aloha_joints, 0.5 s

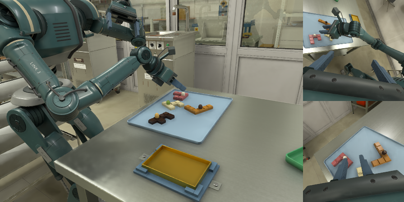R joints 43 17 -52 98 -150 65 21, 553 24 74, 59 45 -67, 61 -80 -1, 34. L joints 56 41 -25 143 -91 90 46, 319 74 287, 27 -68 -68, -70 -62 34, 110. Torso joints 379. Base. Camera 671 -794 366, -26 88 -39, 96 26 -5
[0.974, 0.718, -0.428, 2.488, -1.580, 1.574, 0.798, 1.00, 0.754, 0.295, -0.911, 1.714, -2.625, 1.138, 0.367, 0.31, 0.379, 0.000, 0.000, 0.000]

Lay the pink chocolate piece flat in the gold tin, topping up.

[0.973, 0.718, -0.428, 2.488, -1.579, 1.573, 0.798, 1.00, 0.758, 0.246, -0.949, 1.668, -2.647, 1.115, 0.349, 0.31, 0.379, 0.000, 0.000, 0.000]
